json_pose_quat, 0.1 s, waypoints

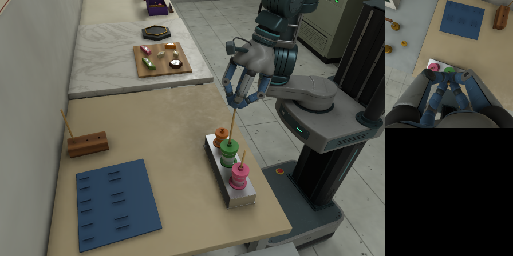R 496 153 296, 35 8 -93, -49 -83 -25, 4, tips 0 -10 156, 9 0 157, 0 13 156, -13 0 157. Base. Camera 816 672 735, -27 -70 -67, -94 34 2
{"arm": {"position": [0.496, 0.153, 0.296], "rotation": [0.089, -0.944, 0.276, -0.159], "gripper": 0.004, "thumb": [0.000, -0.010, 0.156], "index": [0.009, 0.000, 0.157], "middle": [0.000, 0.013, 0.156], "ring": [-0.013, 0.000, 0.157]}, "base": [0.000, 0.000, 0.000]}

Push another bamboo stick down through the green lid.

{"arm": {"position": [0.495, 0.153, 0.269], "rotation": [0.088, -0.943, 0.275, -0.163], "gripper": 0.000, "thumb": [0.000, 0.007, 0.146], "index": [-0.018, 0.000, 0.138], "middle": [0.000, -0.013, 0.140], "ring": [0.013, 0.000, 0.139]}, "base": [0.001, 0.000, 0.000]}
